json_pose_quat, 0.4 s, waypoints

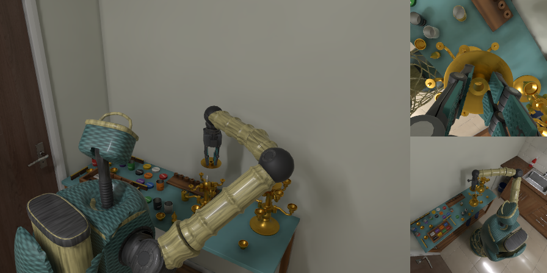R 621 -1 332, 0 0 -100, 73 -68 0, 25. Camera -463 -869 1174, 68 57 -46, 66 -75 4
{"arm": {"position": [0.621, -0.001, 0.332], "rotation": [0.000, -0.916, -0.401, 0.001], "gripper": 0.025}}

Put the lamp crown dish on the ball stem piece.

{"arm": {"position": [0.575, -0.021, 0.322], "gripper": 0.000}}
